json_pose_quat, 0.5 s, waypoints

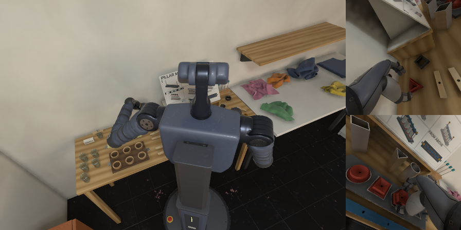R 489 -98 40, 0 0 -100, 81 59 0, 43, tips 15 17 124, 24 75 125, 6 75 125, -10 42 56, -22 42 51. L 444 446 70, 0 0 -100, -84 55 0, 58, tips 15 -10 124, 24 -83 125, 6 -83 125, -10 -40 66, -22 -39 60. Base. Camera -448 -58 1097, 65 23 -72, 24 -97 -8
{"right": {"position": [0.489, -0.098, 0.040], "rotation": [0.001, 0.454, 0.891, 0.000], "gripper": 0.043, "thumb": [0.015, 0.017, 0.124], "index": [0.024, 0.075, 0.125], "middle": [0.006, 0.075, 0.125], "ring": [-0.010, 0.042, 0.056], "little": [-0.022, 0.042, 0.051]}, "left": {"position": [0.444, 0.446, 0.070], "rotation": [0.001, 0.476, -0.879, 0.002], "gripper": 0.058, "thumb": [0.015, -0.010, 0.124], "index": [0.024, -0.083, 0.125], "middle": [0.006, -0.083, 0.125], "ring": [-0.010, -0.040, 0.066], "little": [-0.022, -0.039, 0.060]}, "base": [0.000, 0.000, 0.000]}

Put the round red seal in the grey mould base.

{"right": {"gripper": 0.028, "thumb": [0.016, 0.038, 0.120], "index": [0.022, 0.065, 0.123], "middle": [0.006, 0.065, 0.123], "ring": [-0.010, 0.043, 0.056], "little": [-0.021, 0.042, 0.051]}, "left": {"position": [0.445, 0.445, 0.049], "rotation": [-0.001, 0.479, -0.878, 0.000], "thumb": [0.015, -0.011, 0.124], "little": [-0.021, -0.039, 0.059]}}
